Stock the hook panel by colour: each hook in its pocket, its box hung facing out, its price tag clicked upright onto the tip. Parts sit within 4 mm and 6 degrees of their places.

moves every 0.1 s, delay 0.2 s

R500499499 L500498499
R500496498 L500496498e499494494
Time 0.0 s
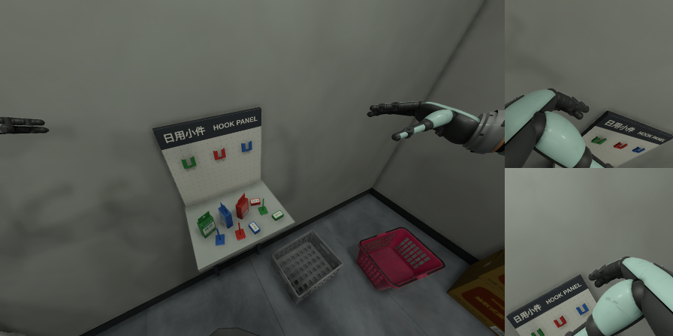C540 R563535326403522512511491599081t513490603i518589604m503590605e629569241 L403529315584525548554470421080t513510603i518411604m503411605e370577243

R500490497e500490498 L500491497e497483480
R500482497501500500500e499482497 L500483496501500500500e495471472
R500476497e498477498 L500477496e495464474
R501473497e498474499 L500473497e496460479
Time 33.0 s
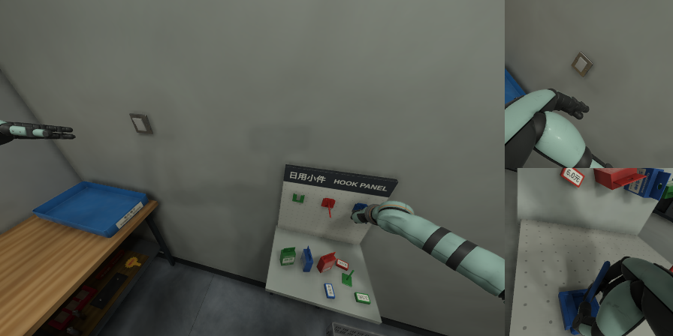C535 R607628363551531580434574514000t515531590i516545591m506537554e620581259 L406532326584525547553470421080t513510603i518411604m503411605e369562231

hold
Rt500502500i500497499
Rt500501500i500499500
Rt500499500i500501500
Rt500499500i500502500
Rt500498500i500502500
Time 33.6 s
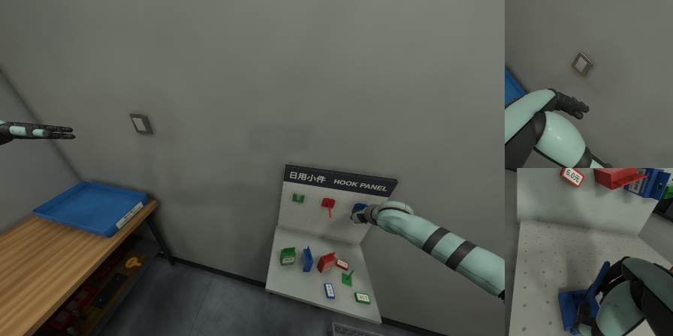C535 R607628363551531580434574514000t515530590i516547592m506537554e620581259 L406532326584525547553470421080t513510603i518411604m503411605e369562231

Rt500497500i500503500
Rt500496500i500503500
Rt500498500i500503500
Ri499503500m500500504
Rm500500505
R500498497t500498500i499503500m500499506
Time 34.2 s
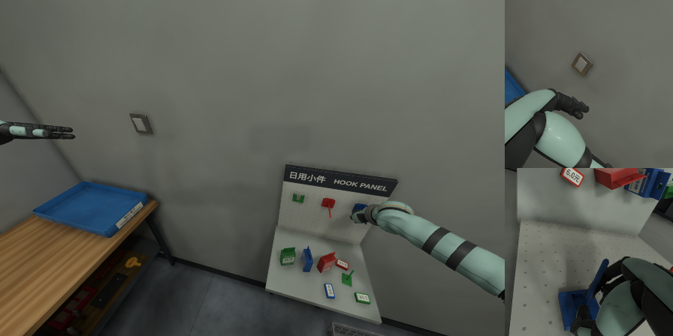C535 R607628363551531580434574514004t515527590i516550592m506537554e620581259 L406532326584525547553470421080t513510603i518411604m503411605e369562231

R496497489t500497500i500503500m499500505
R492495480i500503500
R490494475
R490494474499499500500m500500501
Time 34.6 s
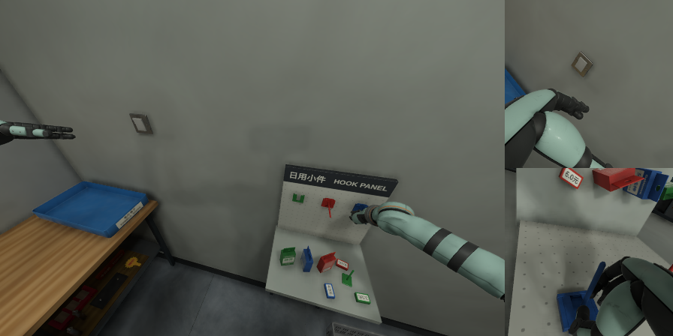C535 R605628360551531580434574514007t515525590i515554592m505536561e622581256 L406532326584526547553469421080t513510603i518411604m503411605e369562231

R490498473497496497500
R490503473494492493500
R492509476489486488500
R495514479486481484500
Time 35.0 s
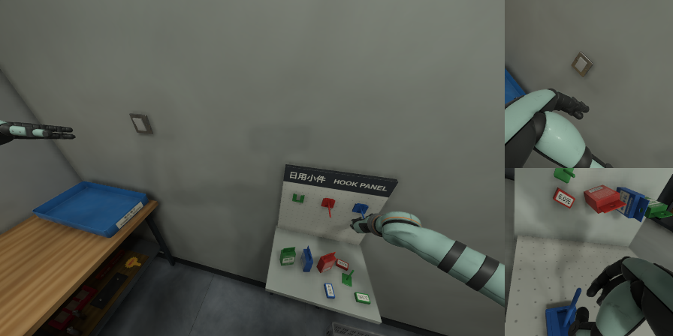C535 R600627349549532581436576509009t515524590i515555592m505536562e626579250 L406532326584525547553470421080t513510603i518411604m503411605e369562231

R497516482485480483500
R498516484484480482500
R498516486484480482500
R498516487484480482500
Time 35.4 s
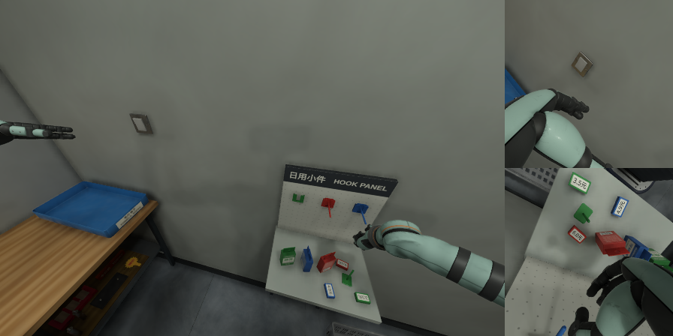C535 R597633340534539586458588477009t515524590i515555592m505536562e627574251 L406532326584525547553470421080t513510603i518411604m503411605e369562231

R498516487484480482500
R498516487484480483500
R498516488484480483500
R498516489484480482500
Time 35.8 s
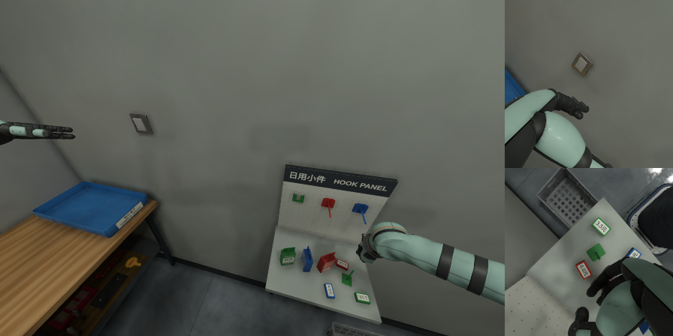C535 R596641335521550584491586451009t515524590i515555592m505536562e625573255 L406532326584525547553470421080t513510603i518411604m503411605e369562231

R498515490484480482500
R498515491485480482500
R498516491485480482500
R498515491485480482500
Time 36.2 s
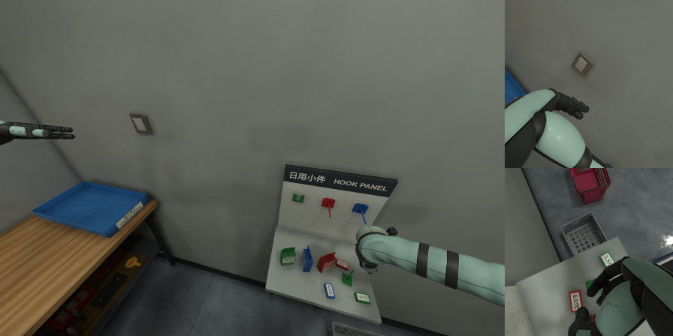C535 R595650329511567573536566434009t515524590i515555592m505536562e619574264 L406532326584525547553470421080t513510603i518411604m503411605e369562231

R499515491485480482500
R498515492484480482500
R498514494484480483500
R499514495485481483500
